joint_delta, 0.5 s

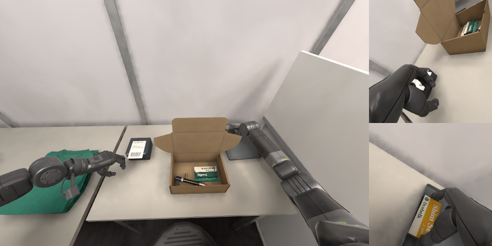R joints 37 35 -30 68 43 -51 15, 603 -324 18, 4 15 -99, 100 -4 3, 96, tips 15 -9 124, 23 104 125, 7 104 125, -10 40 66, -22 39 59. L joints 46 85 -71 124 84 -25 -15, 361 268 122, 12 -13 -98, -67 72 -17, 26, tips 15 -26 124, 24 -67 125, 6 -67 125, -10 -40 66, -22 -39 59. Torso joints 346. Base. Camera 79 -6 644, 73 -6 -68, -8 -100 0

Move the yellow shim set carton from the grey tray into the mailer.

R507511504523503474509485t501516503i499492502m500493501r500500495l502501496 L500500500500500500500501t501500500i500500500m500500500r500500500l500500500
